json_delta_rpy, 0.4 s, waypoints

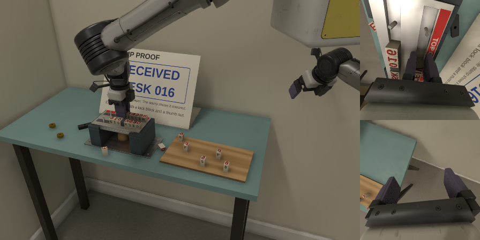R 262 -120 961, 57 0 -82, 0 -100 0, 94. L 412 517 867, 0 0 -100, 86 -51 0, 18. Base. Camera -592 498 1422, 84 -17 -52, -20 -98 0

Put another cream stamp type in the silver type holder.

{"right": {"position": {"x": -0.2, "y": 0.2, "z": 0.1}}, "left": {"position": {"x": 0.4, "y": -0.5, "z": -2.0}, "grip": 0.31}, "base": {"forward": -0.2, "left": -0.2, "turn_left": 0.0}}
